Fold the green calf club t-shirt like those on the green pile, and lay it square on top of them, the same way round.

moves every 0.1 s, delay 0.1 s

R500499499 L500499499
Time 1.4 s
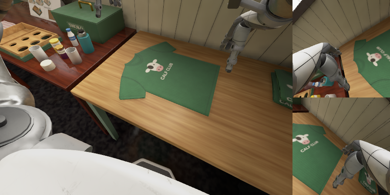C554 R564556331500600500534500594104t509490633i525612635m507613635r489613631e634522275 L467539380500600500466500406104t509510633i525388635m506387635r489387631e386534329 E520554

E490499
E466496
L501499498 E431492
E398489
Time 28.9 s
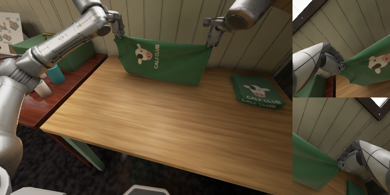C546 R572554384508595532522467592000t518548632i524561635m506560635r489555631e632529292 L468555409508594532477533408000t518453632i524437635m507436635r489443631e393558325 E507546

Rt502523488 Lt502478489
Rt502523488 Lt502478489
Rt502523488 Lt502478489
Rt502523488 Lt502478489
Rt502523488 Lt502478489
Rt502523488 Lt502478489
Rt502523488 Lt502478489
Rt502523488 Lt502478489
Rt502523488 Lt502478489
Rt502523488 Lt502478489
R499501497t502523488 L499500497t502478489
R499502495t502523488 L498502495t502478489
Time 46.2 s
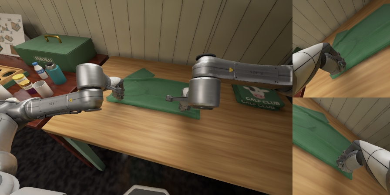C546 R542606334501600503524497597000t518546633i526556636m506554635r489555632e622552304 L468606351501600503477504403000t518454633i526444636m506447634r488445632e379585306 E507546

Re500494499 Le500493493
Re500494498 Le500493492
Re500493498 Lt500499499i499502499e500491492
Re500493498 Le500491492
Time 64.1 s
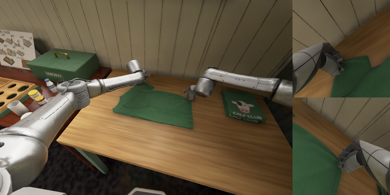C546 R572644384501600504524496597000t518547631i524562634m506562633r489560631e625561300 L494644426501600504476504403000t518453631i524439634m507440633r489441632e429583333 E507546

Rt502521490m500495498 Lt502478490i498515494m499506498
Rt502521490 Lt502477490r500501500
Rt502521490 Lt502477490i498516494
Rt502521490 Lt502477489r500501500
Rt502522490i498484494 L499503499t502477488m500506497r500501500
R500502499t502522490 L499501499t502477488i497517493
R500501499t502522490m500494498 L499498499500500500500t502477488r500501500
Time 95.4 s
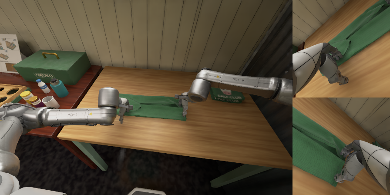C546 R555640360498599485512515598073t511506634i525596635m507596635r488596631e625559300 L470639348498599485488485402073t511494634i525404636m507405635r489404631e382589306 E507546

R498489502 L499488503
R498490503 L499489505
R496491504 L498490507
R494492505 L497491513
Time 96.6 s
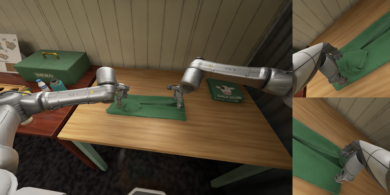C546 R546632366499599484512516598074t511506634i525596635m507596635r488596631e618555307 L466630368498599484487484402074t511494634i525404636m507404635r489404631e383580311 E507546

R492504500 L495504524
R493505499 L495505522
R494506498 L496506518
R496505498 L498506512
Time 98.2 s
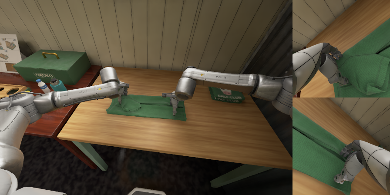C546 R541640363499599484512516598078t511504634i525598635m507598635r488598631e615561308 L463640383498599484488484402077t511496634i525402636m507402635r489402631e388584313 E507546

hold
Ri499500500
R500499499
R500498499 L500497499
R500496498 L500495499501501500500
R499493498501499500500 L500492500501502500500
R499491498502498500500 L500491500501503500500
R499489498502497500500i501500500 L500488500501505500500
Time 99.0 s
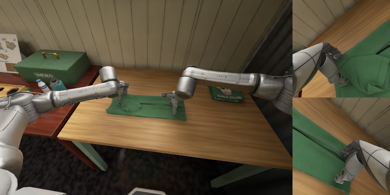C546 R541639362499599485511515598078t511504634i524598635m507598635r488598631e615560308 L463638384498599485486485402077t511496634i525402636m507402635r489402631e387583313 E507546

R498487498502496500500i501499500m500499500 L499487499502506500500
R497485497503495500500 L498487500502507499500e495489500
R496485496503495500500t500501500i500499500m500499500r500499500 L497488500502509499500t500499500m500501500r500501500
R496486496504494500500m500499500 L497489501502511499500t500498500i500501500
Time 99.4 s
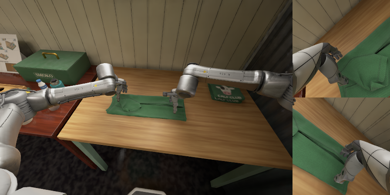C546 R540634362500599489505511599077t511504634i525597635m507597635r488598631e616557308 L462634384497599488477488403077t511496634i525402636m507402635r489402631e385580313 E507546

R495487496504494500500t500502500i500498500m500499500 L496491501502512499500t500493500i500503500m500502500r500502500
R495487496504493500500t500504500r500498500 L495492503502513499500t500498500i500502500m500502500r500502500
R494488496504493501500t500509500i500495500m500497500r500497500 L494493503502514499500t500497500i500502500r500503500
R494489495504492501500t500502500i500498500 L493493504502515499500t500490500i500506500m500505500
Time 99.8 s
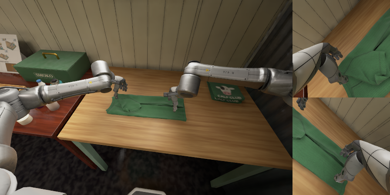C546 R537628361500600495495505600070t512509634i525595635m507596635r488596631e618554307 L460630386496600492457491410071t512492634i525404636m507404635r489404631e381575311 E507546

R494489495504492501500t500506500i500496500r500496500 L492494504501515499500t500499500i500502500m500503500r500502500
R493489495505491500500t500499500i500499500r500499500 L492494504501516499500t499500500m500501500r500503500
R493490495505491501500t500501500i500497500m500496500r500497500 L492494504502517499500t500501500i500501500m500501500r500501500
R492490495505491501500t500503500m500499500r500497500 L492494505502517499500t500499500i500501500r500504500
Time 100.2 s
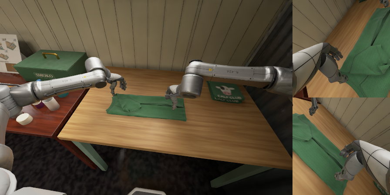C546 R535625360500600501484499599065t512511634i525592635m507594635r488593631e619552306 L457629387496600494440493420066t512489634i525407636m507407635r489407631e379572310 E507546

R493490495505491501500t501510500i499494500m500497500r500495500 L492495504501518499500t500491500i500505500m500503500r500505500
R493490495505491502500t500502500i500498500m500498500r500498500 L492496504501517498500t500499500i500501500r500502500
R493491495505491502500t500501500i500497500m500495500r500497500 L492497504501517498500t500498500i500504500m500505500r500504500
R493491495505491502500t500499500i500499500m500499500r500497500 L493497504501516499500t500498500i500502500m500501500
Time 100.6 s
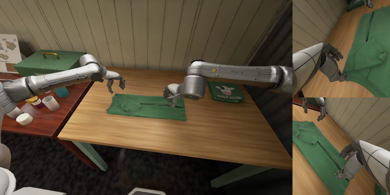C546 R532621358498600508472492596056t513517634i525588635m507590635r488589631e621551304 L453627390497600497422496437058t513484634i525410636m507410635r489411631e377567310 E507546

R493491495505491502500t500507500i500496500m500499500r500496500 L495497503501516499500t501490499i500506500m500502500r500504500
R493491495504491502500t500499500i500499500m500499500r500499500 L496498502500515499500t500499500i500502500m500502500r500501500
R494492495504491502500t500501500i500497500m500495500r500498500 L496499502500515499500t500501500i500504500m500505500r500502500
R494492495504491503500m500495500 L496499502500514500500t500498500m500502500r500502500
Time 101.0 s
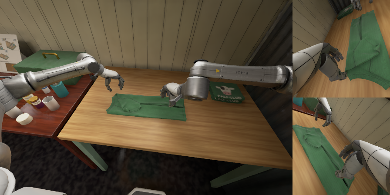C546 R528617357494599514460485590052t513518634i525585635m507588635r488586632e623550303 L451627391498600499410497456050t514480634i525415636m506413635r489414631e378566311 E507546

R494492495505491503500t500505500i500497500m500500499r500497500 L496499502501514500500t500499500i500501500m500501500r500501500
R493492495505491503500t500501500i500499500m500499500r500499500 L497500501500514499500t500501500i500501500m500501500r500502500
R493493496504491503500t500501500i500499500m500499500r500497500 L497501501500514499500t500497499i500504499m500503499r500503500
R493493496504490503500t500508499i500495499m500495500 L497501502500513499500t500499500i500502500m500501500r500501500
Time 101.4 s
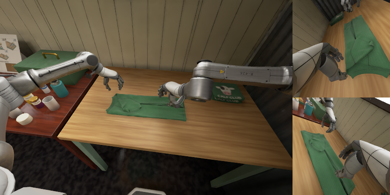C546 R525614356488597519449478583048t514520634i525583635m507585635r488584632e625549301 L449627393499600500403499475048t513480634i525417636m506416635r489416631e381567314 E507546

R494493496504490503500t500502500i500497500m500498500r500497500 L498502501500513500500i500502500m500504500r500502500
R494493495504490504500t500499500i501500500 L498502501500513500500t500497500i500502500m500501500r500502500e513501510
R494493495504491504500t500503500i500498500m500498500 L498502501500513500500t500501500i500501500r500501500
R494494496504492504500t500499500i500499500m500499500 L498502501500511500500t500501500m500500501r500502500
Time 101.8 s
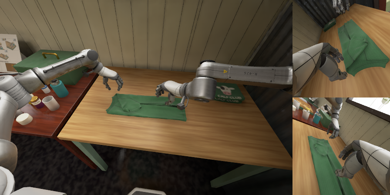C546 R522611354480595523438470573042t514522634i525580635m507582635r488580632e628547299 L448628394500600500400500497042t514477634i525420635m506418635r489419631e386567318 E507546

R494495497504492504500i499500500m500500501r500499500 L498503500500510500500t500496500i500502500m500502500
R496496497503493503500t500498500i500501500m500498500 L499503500500508500500t500499500i500501500m500501500r500501500
R497497497502494502500 L500502500500507500500t500499500i500501500m500501500
R497497497501496502500i500499500 L500500499500505500500m500501500
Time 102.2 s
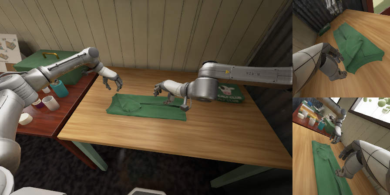C546 R520610354475594525433465566041t514522634i525579635m507580635r488580632e628547298 L447630394500600500400500508040t514476634i525421635m506420635r489420631e388569319 E507546

R498498498501497502500 L500500499500503500500t500501500
L500500499500502500500m500501500
hold
hold
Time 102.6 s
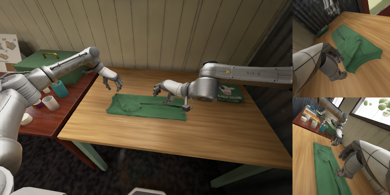C546 R519609354472593525432463563040t514522634i525578635m506579635r488580632e629546298 L448630394501600500401501513040t514477634i525421635m506421635r489420631e390569321 E507546

hold
hold
R500499498
hold
R500499498
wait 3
R499499498
R497499496497501502500
R493499492494502506500
R489498489490504509500
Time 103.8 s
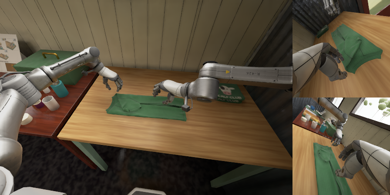C546 R518609353471593524432463564040t514522634i525578635m506579635r488580632e628546298 L447630394500600500401500512040t514477634i525421635m506421635r489420631e390569321 E507546

R485496485486505512500e497505504
R481494482482506515500e496503505
R478492480478507518500e496507504
R475489478474509520500e494511505
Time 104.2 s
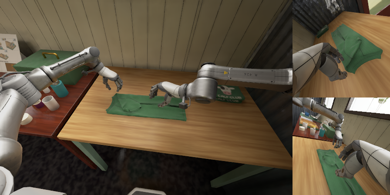C546 R512608347458590509443466575040t514522634i525578635m506579635r488580632e628549299 L447630394500600500401500512040t514477634i525421635m506421635r489420631e390569321 E507546

R474485477470510522500e496513504
R472482476466511525500e495516504
R471476478461513527500e495516504
R471473478457513528500e494519504
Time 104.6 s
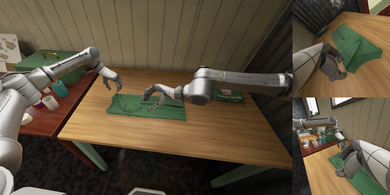C546 R500601337432571482462487592040t514522634i525578635m506579635r488580632e626554300 L447630394500600500401500512040t514477634i525421635m506421635r489420631e390569321 E507546

R473468481453514528500e492520504
R476465485449514529500e492521503
R478464490444514530500e491524503
R482463496441514530500e490527502
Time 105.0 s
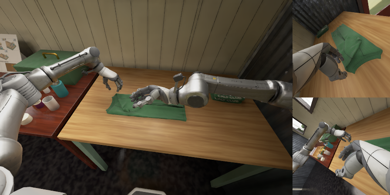C546 R488587329408520467477538590040t514522634i525578635m506579635r488579632e623562301 L447631394500600500401500512040t514477634i525421635m506421635r489420631e390569321 E507546

R486464502437513530500e491530500
R491467507434512530500e491533498
R494471512431510530500e489536497
R497476515428508530500e488538496
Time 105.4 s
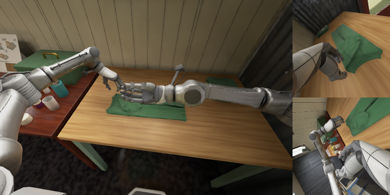C546 R482570332408461496462585536040t514522634i525578635m506579635r488579632e620571302 L447631394500600500401500512040t514477634i525421635m506421635r489420631e390569321 E507546

R500481519425507530500e487537495
R503486523423506531500
R506489528427505529500
R509493533440505524500
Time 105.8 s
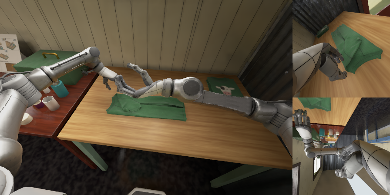C546 R483562344433459563426547452040t514522634i525578635m506579635r488579632e615584301 L447631394500600500401500512040t514477634i525421635m506421635r489420631e390569321 E507546

R511497536454507517500
R512502537462508511500e499494504
R512508535466509507500e500489505
R512516532467509504500e500489505
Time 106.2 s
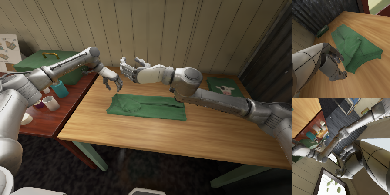C546 R486562359445491583417497444040t514522634i525578635m506579635r488579632e614583302 L448631394500600500401500512040t514477634i525421635m506421635r489420631e390569321 E507546

R512520528467508502500e500488505
R511526522468508501500e500488505
R510529515468507500500e500487505
R509531509469507499500e500486505
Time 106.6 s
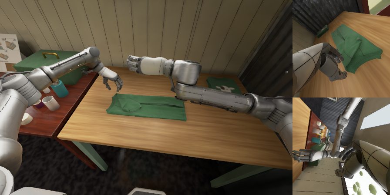C546 R491572371453530583413470461040t514522634i525578635m506579635r488579632e614578304 L448630394500600500401500512040t514477634i525421635m506421635r489420631e390569321 E507546

R508531503470505498500e499486505
R508530498471504497500e500487504
R507529492472503496500e500487504
R506527488473502496500e501485504
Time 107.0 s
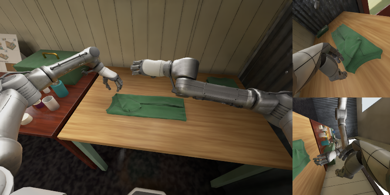C546 R494587373460563566410460483040t514522634i525578635m506579635r488579632e615574305 L447630394500600500401500512040t514477634i525421635m506421635r489420631e390569321 E507546

R505524484475501496500e499485505
R505521482476501497500e501487503
R504518480478501497500e499487504
R504515480481500497500e499490503
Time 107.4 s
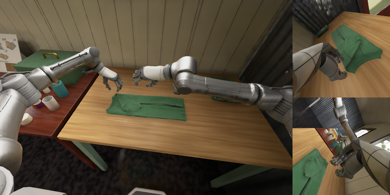C546 R497599365465586536408462501040t514522634i525578635m506579635r488579632e615568306 L448630394500600500401500512040t514477634i525421635m506421635r489420631e390569320 E507546

R503512480483499497500
R502509481485499498500
R502507483487499498500
R502505485489499498500
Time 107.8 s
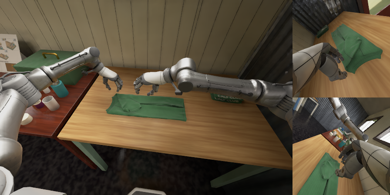C546 R498605357468593515406466509040t514522634i525578635m506579635r488579632e615565307 L447631394500600500401500512040t514477634i525421635m506421635r489420631e390569321 E507546

R502503488491499499500
R501501490494499499500
R501500494
R501499497499500500500
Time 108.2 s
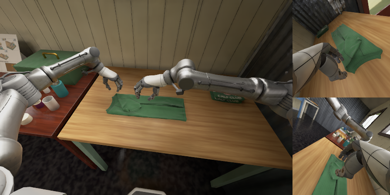C546 R498607352469595505406469511040t514522634i525578635m506579635r488579632e615564307 L447631394500600500401500512040t514477634i525421635m506421635r489420631e390569320 E507546

hold
hold
R495501499500500499500i500501500m500501500r500501500 Lt500501500i500499500
R488502500500500498500e487499509
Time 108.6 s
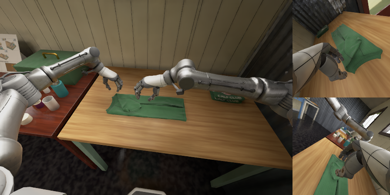C546 R498607352469595504406469512040t514522634i525578635m506579635r488579632e615564307 L447631394500600500401500512040t514477634i525421635m506421635r489420631e390569321 E507546

R481504501500500498500e481497513
R476505502500500497500e476499515
R470507502499500496500
R465508503500500495500 L501499499500500499500
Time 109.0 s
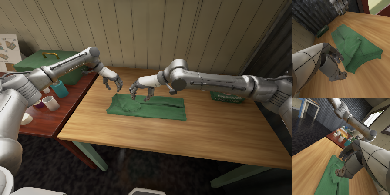C546 R490609353473596503404473512041t514522634i525579635m507580635r488580632e605564313 L447630394500600500401500512042t514478634i525420635m506421635r489420631e390569321 E507546

R460510504500500495500 L502500499
R458511504500500495500 L502501498
R459513504500500495500
R461513504500500495500 L501501498
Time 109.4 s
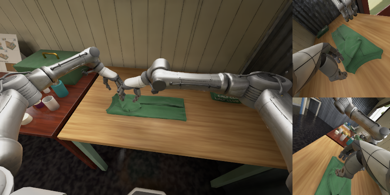C546 R476613355480598502403480512041t514522634i525579635m507580635r488580632e592565319 L448631394501600500401501512042t514478634i525420635m506421635r489420631e391570320 E507546

R465514503500500495500 L502501499
R469513503500501496500 L502501499
R473513502501501496500 L502501498
R475514502501500496500 L502501498
